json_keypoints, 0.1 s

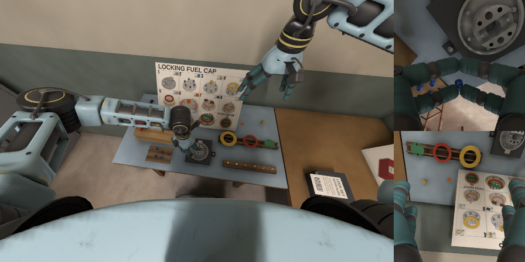R 429 -205 337, 0 0 -100, 0 100 0, 112, tips 19 -66 131, 19 66 131, -19 66 131, -19 -66 131. L 359 51 69, 0 0 -100, -69 -73 0, 0, tips 19 6 109, 19 -7 109, -19 -8 109, -19 9 110. Base. Head 0 60. Camera 121 -1 634, 50 0 -87, 0 -100 0
{"right": {"points": [429.0, -204.6, 457.0, 428.7, -270.5, 337.0, 428.7, -138.8, 337.0], "thumb": [18.6, -65.9, 131.1], "index": [18.6, 65.7, 131.2], "middle": [-18.6, 65.7, 131.2], "ring": [-18.6, -65.7, 131.2]}, "left": {"points": [358.9, 50.6, 188.6, 352.1, 43.7, 68.6, 365.8, 58.3, 68.7], "thumb": [18.6, 6.0, 108.8], "index": [18.6, -6.9, 108.9], "middle": [-18.6, -8.2, 109.2], "ring": [-18.6, 8.7, 109.8]}, "base": [0.0, 0.0, 0.000], "head": [-0.001, 1.046]}

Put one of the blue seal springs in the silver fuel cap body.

{"right": {"points": [428.7, -205.1, 457.0, 428.6, -270.9, 337.0, 428.6, -139.2, 337.0], "thumb": [18.6, -65.8, 131.2]}, "left": {"points": [389.1, -14.2, 195.1, 382.6, -21.4, 75.1, 395.4, -6.1, 75.1], "thumb": [18.6, 4.7, 108.0], "index": [18.6, -5.2, 107.6], "middle": [-18.6, -5.4, 107.9], "ring": [-18.6, 5.1, 107.8]}, "base": [0.1, 0.1, 0.000]}
